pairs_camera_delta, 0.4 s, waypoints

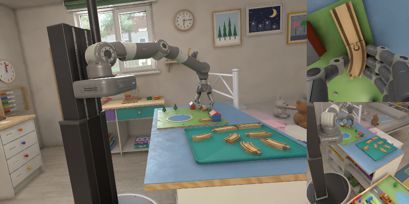R 386 36 1396, 10 98 17, 90 -2 -43, 36, tips 0 -31 176, 30 25 178, 0 28 178, -30 25 178. Base. Camera 1121, -10 -98 -17

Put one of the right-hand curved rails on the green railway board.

position x=+0 y=+1 z=+0 rotation rx=-0.2 ry=-0.1 rz=-0.2 grip=+7 thumb thumb_x=+0 thumb_y=-4 thumb_z=+0 index index_x=+0 index_y=+5 index_z=+0 middle middle_x=+0 middle_y=+4 middle_z=+0 ring ring_x=+0 ring_y=+5 ring_z=+0 | base forward=-1 left=+0 turn_left=+0.0
